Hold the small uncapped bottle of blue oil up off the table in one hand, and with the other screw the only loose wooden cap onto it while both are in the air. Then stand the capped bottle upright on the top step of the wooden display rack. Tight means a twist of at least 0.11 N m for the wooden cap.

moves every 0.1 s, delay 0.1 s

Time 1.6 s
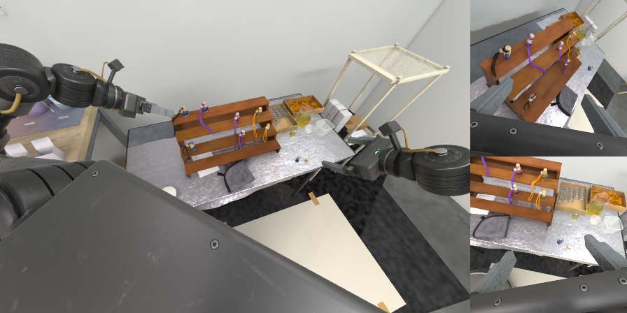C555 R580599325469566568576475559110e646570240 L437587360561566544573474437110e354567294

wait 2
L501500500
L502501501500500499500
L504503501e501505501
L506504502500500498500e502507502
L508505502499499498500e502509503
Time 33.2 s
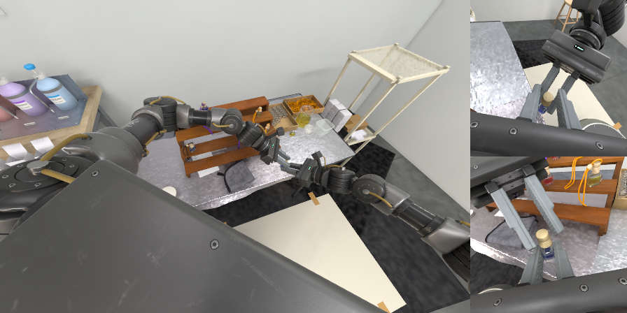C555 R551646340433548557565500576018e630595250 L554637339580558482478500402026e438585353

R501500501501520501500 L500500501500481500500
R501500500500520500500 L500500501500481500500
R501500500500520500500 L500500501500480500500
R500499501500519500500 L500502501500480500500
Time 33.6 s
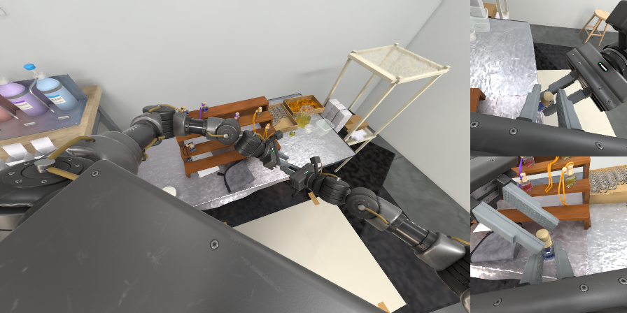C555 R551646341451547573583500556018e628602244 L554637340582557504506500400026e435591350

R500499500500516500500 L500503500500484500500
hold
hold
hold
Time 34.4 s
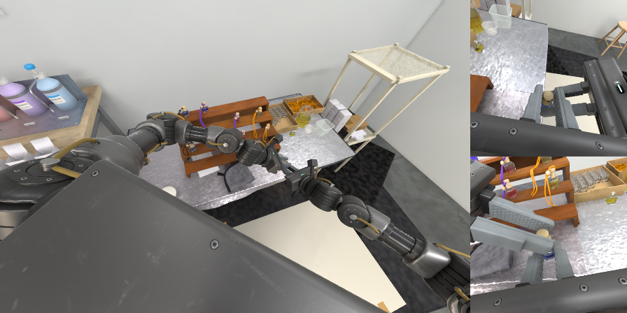C555 R552646341464547581592500540018e625608241 L554638340580557519523500403016e437596347

hold
hold
R500500500500496500500 L500500499500504500500
R499500500500489500500 L500500499500512500500
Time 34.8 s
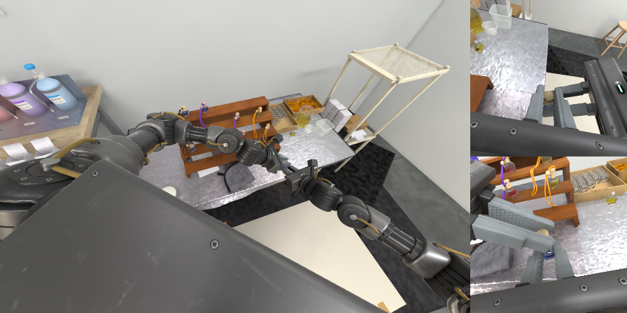C555 R552646341463547580591500542018e625608241 L554638340580557518522500402015e436596348

R499500500500483500500 L500500499500518500500
R499500500500480500500 L500500498500520500500
R499500499500480500500 L500500498500519500500
R499499499500480499500 L500499498500519501500
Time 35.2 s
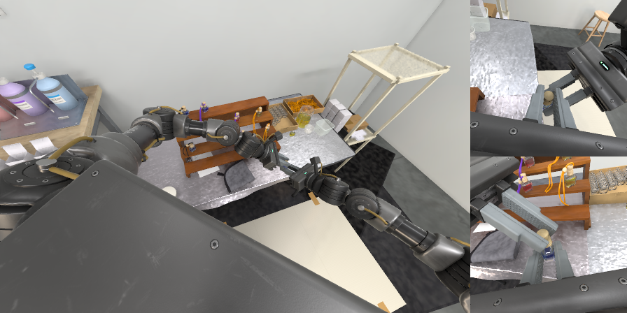C555 R551647340443546568577500564018e629601245 L555638339582557496496500400015e435591350

R499499499499481499500 L500499498500520501500
R499499499499481500500 L500499498500520500500
R499500499500480500500 L500500499500520500500
R499500500500480500500 L499500499501520500500
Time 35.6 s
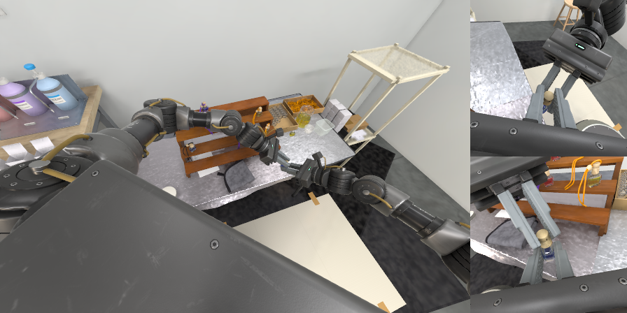C555 R551646340429547553559500580018e630596250 L554638339579557476471500404015e438587352

R499500500500480500500 L499500499501519500500
R499500499500480499500 L499500499500519500500
R499500499499481499500 L499500499500520501500
R500500499499481500500 L500500499500520501500
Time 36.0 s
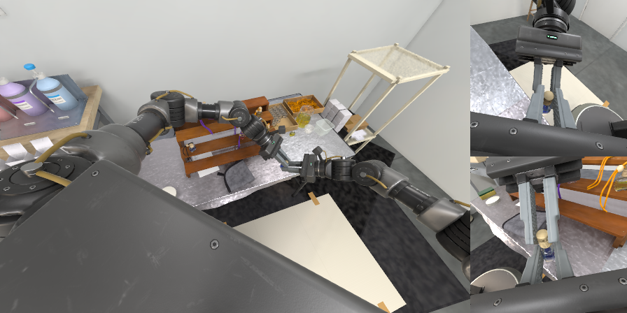C555 R551646340416547528532500595018e626587263 L554638338568557453443500418015e448579355

R500500499500480500500 L500500499500519500500
R500501499500480500500 L499501499500519500500
R499501499500480499500 L499501499500520500500
R499501499500480499500 L499501499500520500500
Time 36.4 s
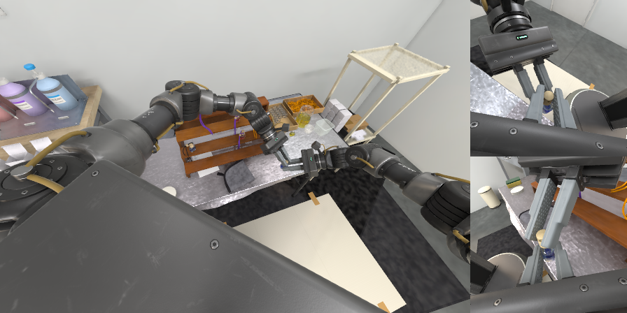C555 R551646339412547504505500600018e616580277 L554638337552557437423500436015e462572355

R499500499500480500500 L499500499500520500500
R499501499500480500500 L499500499500520500500
R499500498500483500500e461493524 L499500499500517500500e540483488
hold
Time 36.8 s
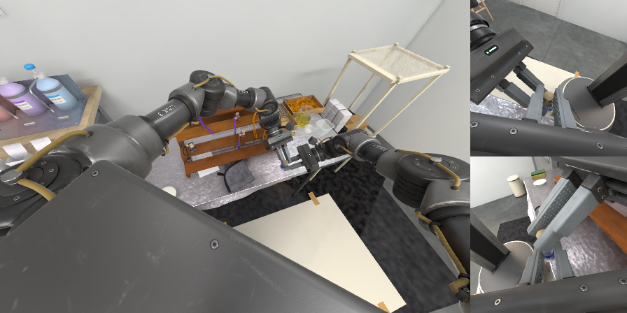C555 R551646339413546484482500598018e603575287 L553638337536557426410500456016e476566353

R499500498
hold
hold
L500501500501501500510
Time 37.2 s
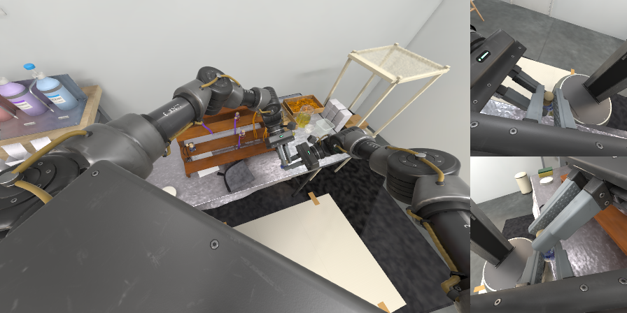C555 R551646339414547480477500597018e598575290 L553638337533557425408500460016e481564351

hold
hold
hold
R500500500500501499500 L500500500500499500500
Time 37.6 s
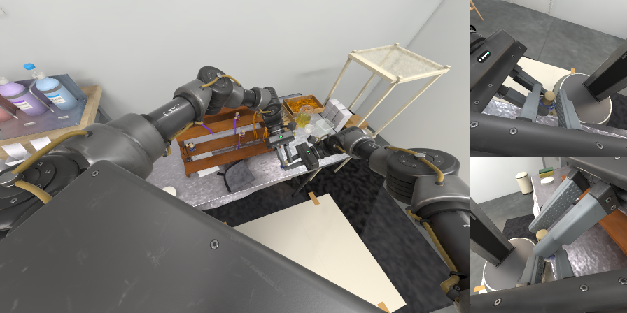C555 R551646339414547479477500597018e598575290 L553638337532557425408500460026e482563351

R500501500500508499500 L501499500500492500500
R500501500500516500500 L501498500500484500500
R500500500500520500500 L501497501500480500500
R500499501500521500500 L501498501500479499500
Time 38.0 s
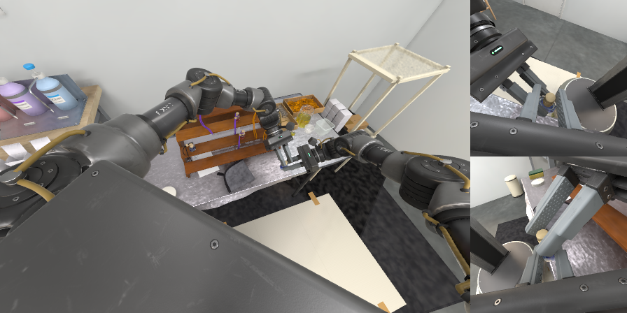C555 R550647339412547491491501600018e606575286 L554638337543557430415500448026e474565354

R501498502501521500500 L501499501500478499500
R501499502501521500500 L501499502500479500500
R501499501500522500500 L501499502500479500500
R501500501500522501500 L501499501500479499500
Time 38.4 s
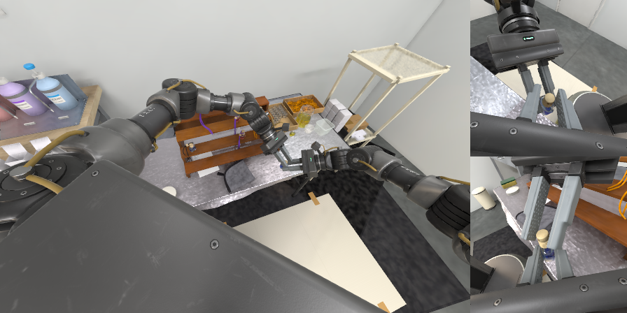C555 R551646340414548517519500598018e621582271 L554637338561558446434500425026e456573356

R501499501500522501500 L500499501500479499500
R500499501501521500500 L500499502500479500500
R501499501501521500500 L500502502500479500500
R501500500500520501500 L501503501500480500500
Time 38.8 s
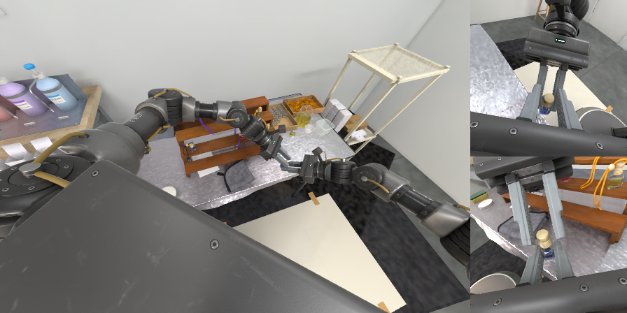C555 R551646340423547542548500588018e629590258 L555637339575558467459500409026e443580355

R501500500500513501500 L500502501500487500500
hold
L500501500
L500501500500500499475
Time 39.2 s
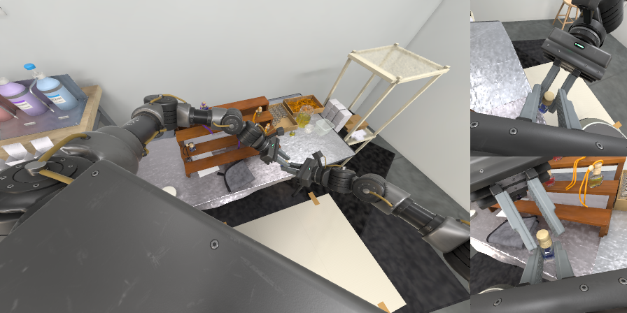C555 R551646340430547554561500579018e630594251 L555638339579558478473500404026e439584354

hold
hold
hold
R500500499500498500500 L500500500500502500500
